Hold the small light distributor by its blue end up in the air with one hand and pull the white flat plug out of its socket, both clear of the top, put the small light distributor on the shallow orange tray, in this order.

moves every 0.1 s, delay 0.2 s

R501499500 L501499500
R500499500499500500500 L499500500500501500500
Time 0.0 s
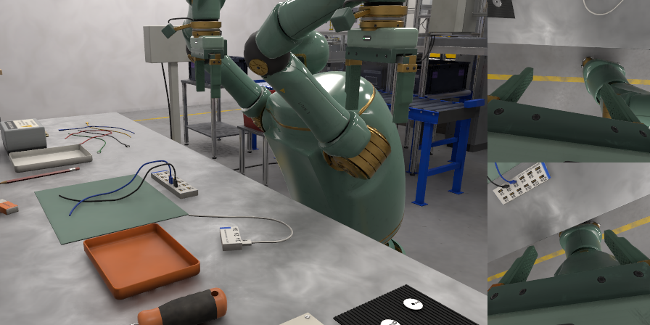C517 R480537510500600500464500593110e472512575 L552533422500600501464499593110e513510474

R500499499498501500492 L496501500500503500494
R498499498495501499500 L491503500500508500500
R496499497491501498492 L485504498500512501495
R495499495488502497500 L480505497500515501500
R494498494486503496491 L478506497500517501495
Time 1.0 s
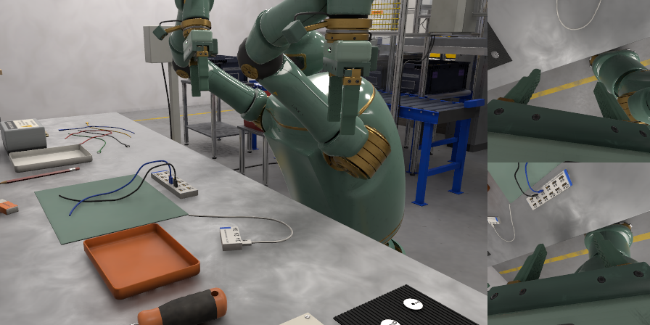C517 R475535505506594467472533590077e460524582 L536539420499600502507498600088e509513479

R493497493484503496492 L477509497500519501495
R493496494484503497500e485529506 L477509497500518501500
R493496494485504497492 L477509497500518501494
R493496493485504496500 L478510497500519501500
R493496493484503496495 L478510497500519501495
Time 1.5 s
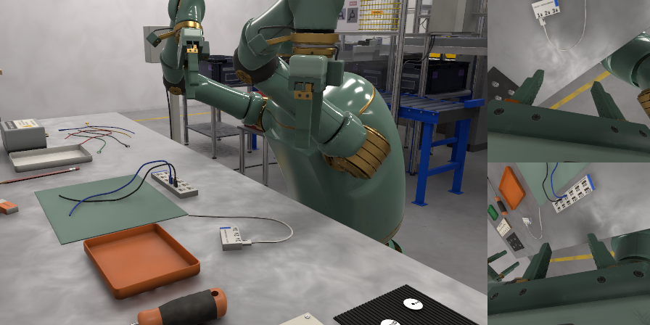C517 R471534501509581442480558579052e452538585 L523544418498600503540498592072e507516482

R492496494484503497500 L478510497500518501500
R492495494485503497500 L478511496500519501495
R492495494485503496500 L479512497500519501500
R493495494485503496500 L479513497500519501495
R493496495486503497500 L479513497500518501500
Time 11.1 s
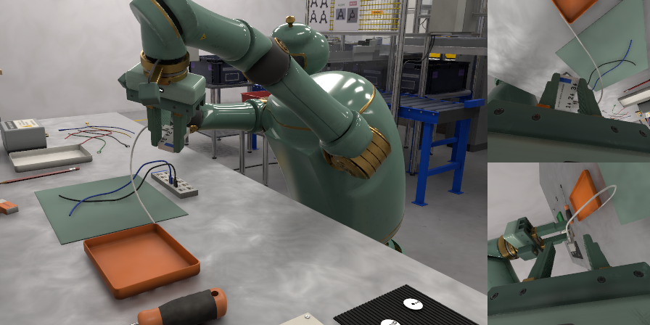C517 R465537447508544410495590543044e462557554 L469547428492592537406480529029e512514467

R503504490499499501490
R503505487
R503507485500500501495e507497492
R504506485500500501500e507495492
R503505488e505496495
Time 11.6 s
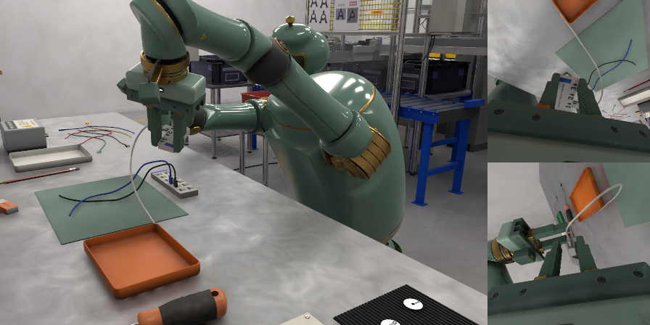C517 R466540441509543410494590543020e465557550 L469547428492592537406480529029e512514467

R502503492e503496497
R501501495e502496499
hold
hold
hold
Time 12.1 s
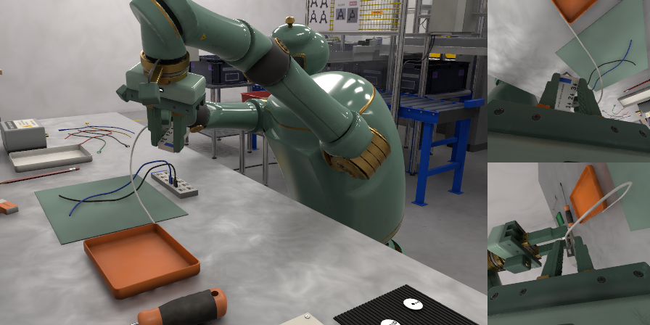C517 R466542437509543410493590543020e467555548 L469547428492592537406480529029e512514467

R500499501500500500480
R501499501
hold
L501499501499500499500
hold
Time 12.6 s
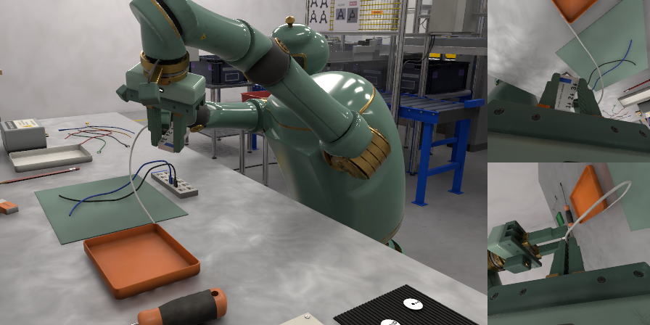C517 R466542437509543410493590543003e467555548 L469547428492592537406480529029e512514466

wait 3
R500499500
R499499501
R498499502
R496498502
R493497503
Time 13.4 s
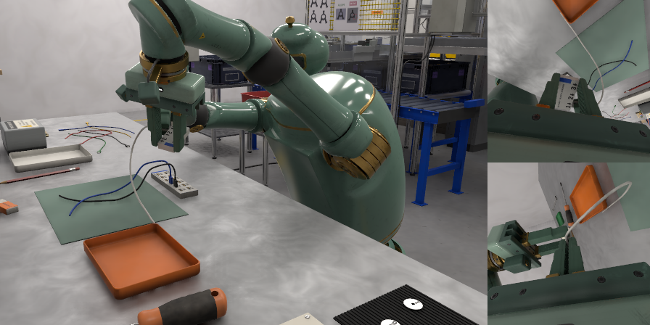C517 R466542437509543410493590543003e466555549 L469547428493593537406481529029e512514467

R490497504
R486496505
R486496505
R491497503
R495498502
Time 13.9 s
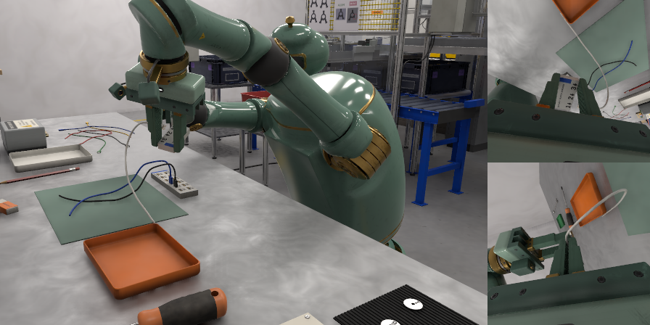C517 R461541439509543410493590543003e466554550 L469547428493593537406481529029e512514467

R498499501
hold
hold
L501499500
L501499499
L500501496499500500500
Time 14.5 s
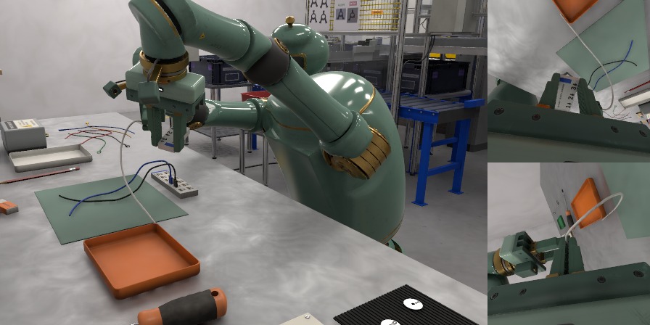C517 R459541439509543410493590543003e465554550 L469547428493593537406481529029e512514467

L499504491497500500500
L497509481494501500500
L496513472490501500500
L495517465488501499500e492520485
L494520462487502499500e494520481
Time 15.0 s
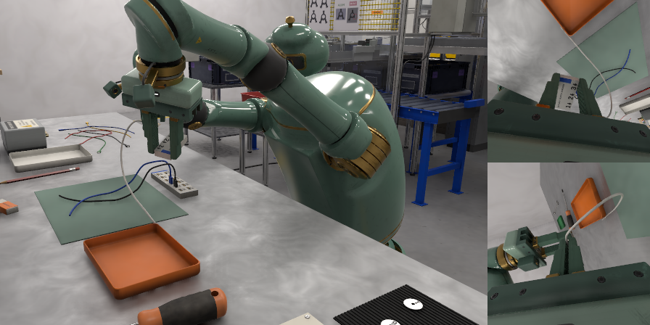C517 R459541439509543410493590543003e465554550 L468551420494595529406484532029e509519463

L494522461486502499500
L493523461485502500500
L492525464485502500500
L493527465486501500500
L494527470489501500500
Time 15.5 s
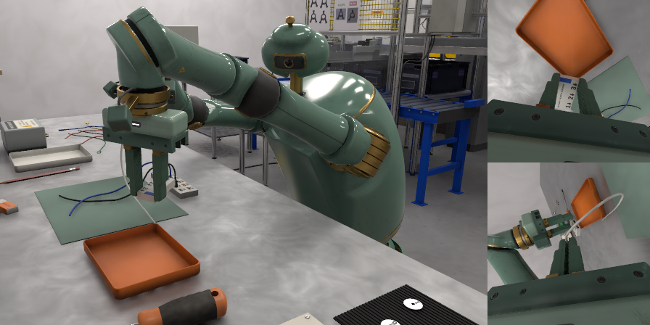C517 R459541439509543410493590543003e465554550 L464563401496600506407494538029e506530454

L495524477491501500500
L496518485
L497511492497500500500
L499505496
hold
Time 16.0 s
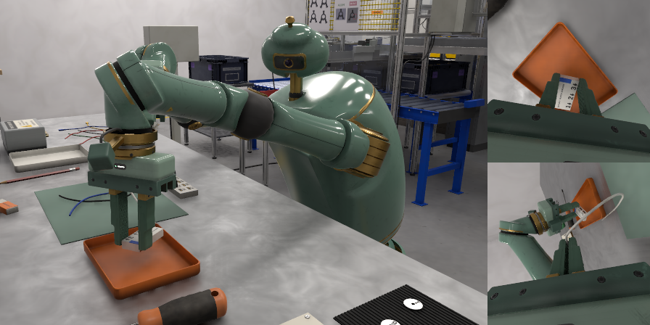C517 R459541439509543410493590543003e465554550 L461575390497600494408500539029e504538451

hold
L501499501
hold
hold
hold
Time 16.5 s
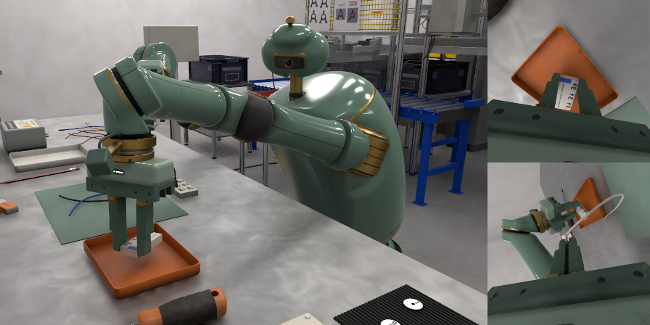C517 R459541439509543410493590543003e465554550 L461575390497600493408500539029e504538451

L501501501
L501504501
L500505500
L500505500
L501504500
L501504501
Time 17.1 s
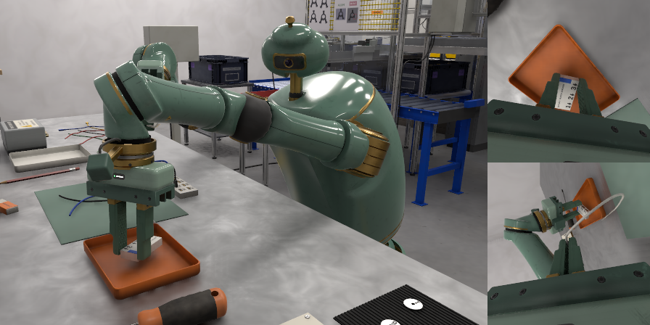C517 R459541439509543410493590543003e465554550 L461577390497600493408500539029e503539452

L501503501
L501503501
L500503500
L500503500
L501499500
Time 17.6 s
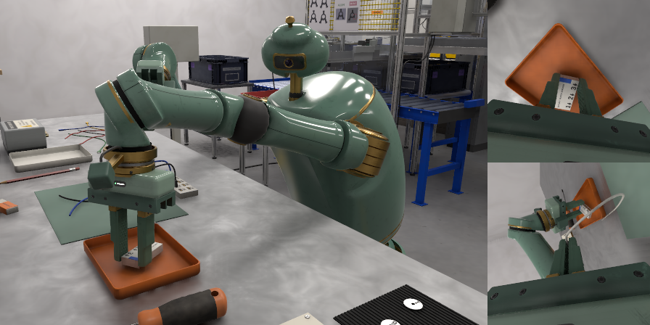C517 R460541439509543410493590543003e465554550 L461579390497600493408500539029e502540453

hold
hold
hold
hold
hold
L500499500500500500515
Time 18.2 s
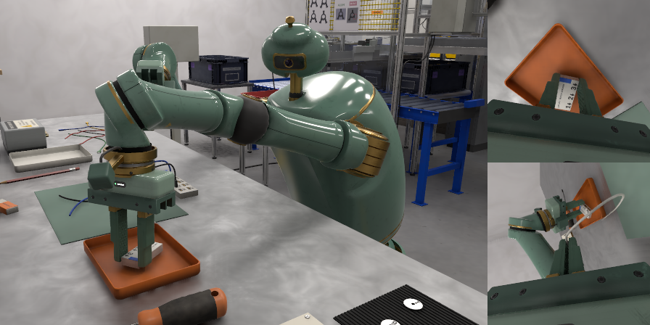C517 R459541439509543410493590543003e465554550 L461579390497600493408500539029e502540453

hold
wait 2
R502500501 L501497501
R504502501502501498500 L503492501
R506505501504502496500 L507486501500500500507
R511509501506503493500 L514477500
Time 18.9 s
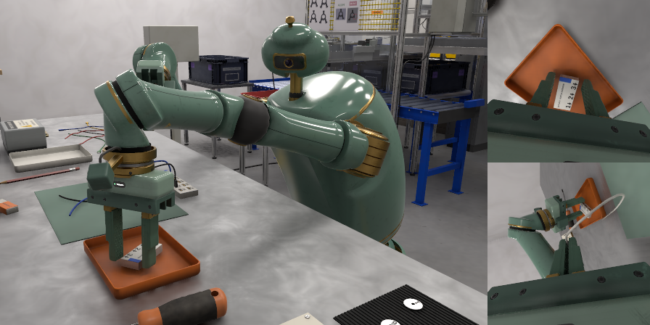C517 R460541439509543410493590543003e465554550 L461579390497600493408500539044e502539453

R516513501509504490500 L521470498500500500506
R519516502511505488500 L529466493
R521517502512506488500 L535466489500500500507
R521518502512506487500 L538470485
R521518503512506487500 L540473482500500500504
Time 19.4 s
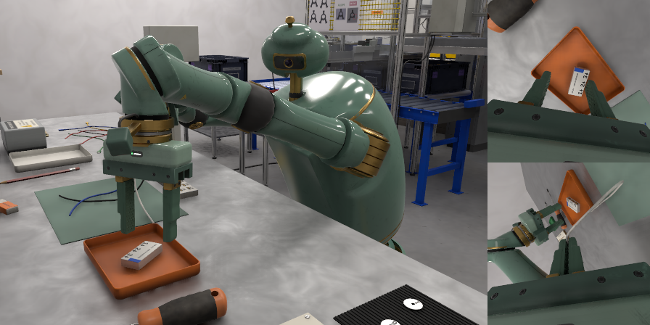C517 R467548439510554417511583555003e467553548 L471565388497600493408500539065e506531453

R521519503512506487500 L542477480
R521518504512506487500 L542480479
R521518505512506487500 L538483480
R521518505512505487500 L532486483
R521518505513505486500 L523490488
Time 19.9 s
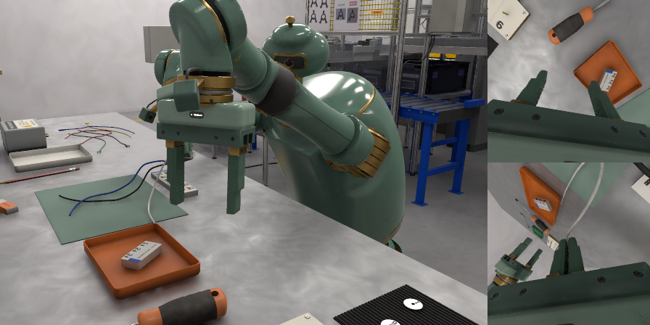C517 R477558441516568428536563568003e471552545 L492553377496600493408499539068e517524444

R521517505513506486500 L514494493
R521517506512506487500e505498496 L506497497
R521517507512506487500e503497499
R521517508512506487500e502495499 L501499501
R521517507512505487500e503495499
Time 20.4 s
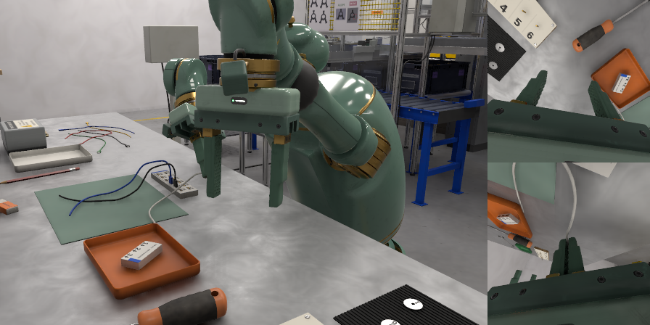C517 R488567443527577442557536574003e474552542 L500549373496600493408499539068e522522441

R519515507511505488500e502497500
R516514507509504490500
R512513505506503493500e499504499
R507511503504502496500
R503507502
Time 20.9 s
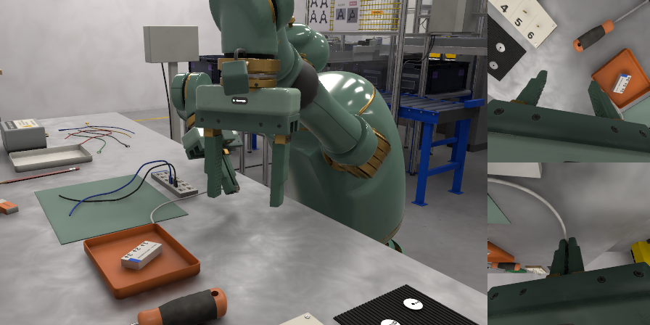C517 R497576447539580454568509573003e474552542 L500549373496600493408499539068e522522441

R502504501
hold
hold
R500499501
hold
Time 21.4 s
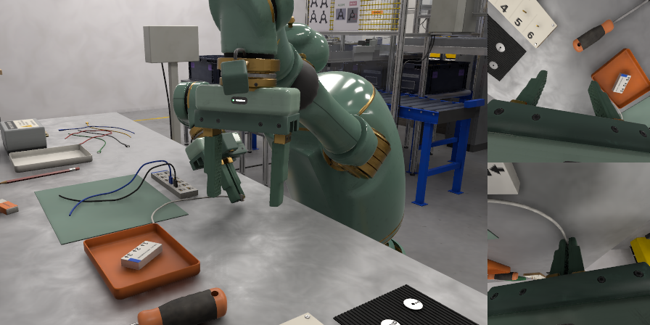C517 R499579447540580455569505572003e474553542 L500549373496600493408499539068e522522441

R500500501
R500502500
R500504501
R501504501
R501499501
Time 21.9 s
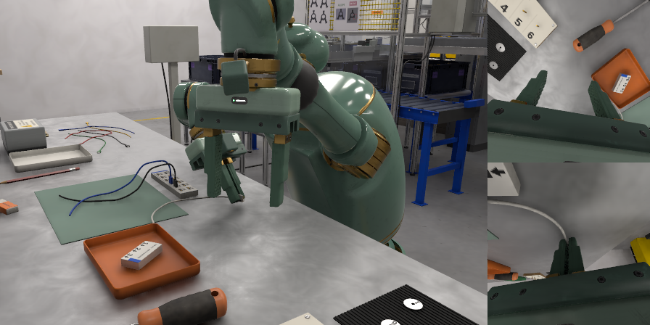C517 R498580447540580455569505572003e473554542 L500549373496600493408499539068e522522441

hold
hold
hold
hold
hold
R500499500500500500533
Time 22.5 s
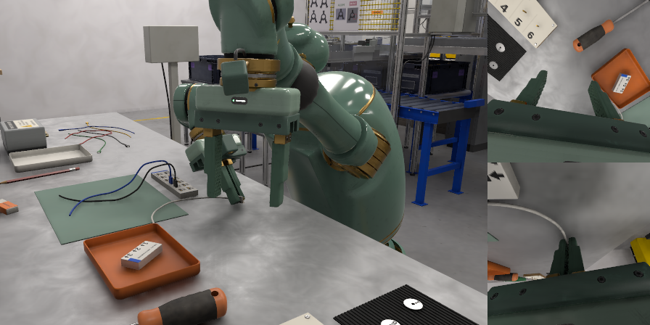C517 R498580447540580455569505572003e473554542 L500549373496600493408499539068e522522441

hold
hold
hold
R501500501500500500506
R501496501
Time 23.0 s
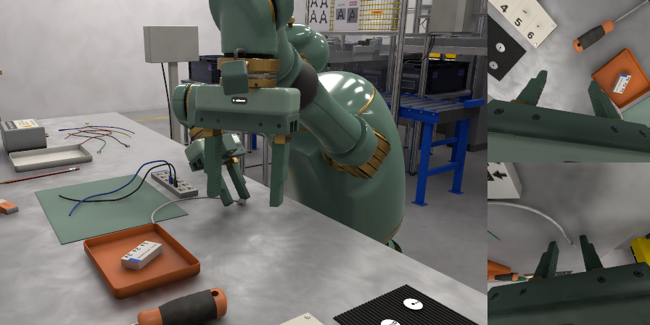C517 R498580447540580455569505572036e473554542 L500549373496600493408499539068e522522441

R501489501500500500516
R498477503
R496464506500500500511
R493457510
R492456512
